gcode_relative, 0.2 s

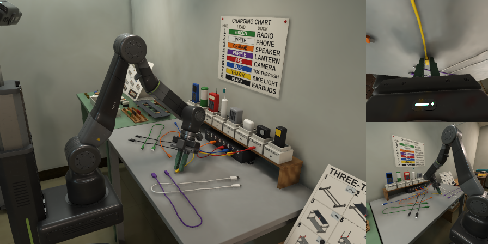R 411 -118 17, -42 -22 -88, 47 -88 0, 14. Base. Camera -68 -1038 610, 44 82 -36, 88 -47 1

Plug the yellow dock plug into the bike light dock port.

G91 G1 X0.0 Y0.0 Z0.0 A0.0 B0.0 C0.0 S0.0
